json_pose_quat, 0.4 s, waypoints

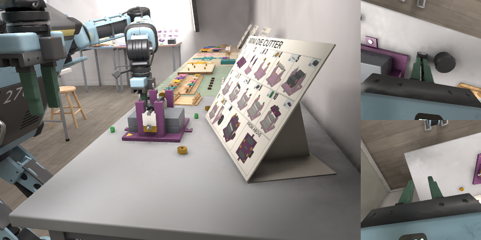R 370 -284 187, 0 -1 -100, 1 100 -1, 37. L 389 199 27, 0 0 -100, -3 100 0, 5. Base. Camera 689 -704 311, -18 93 -33, 98 17 -4
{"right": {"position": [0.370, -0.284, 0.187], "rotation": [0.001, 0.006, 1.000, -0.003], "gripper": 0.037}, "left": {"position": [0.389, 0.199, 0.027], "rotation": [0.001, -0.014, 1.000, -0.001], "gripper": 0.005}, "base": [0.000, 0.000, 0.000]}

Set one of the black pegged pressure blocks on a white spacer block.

{"left": {"position": [0.394, 0.189, 0.147], "gripper": 0.000}}
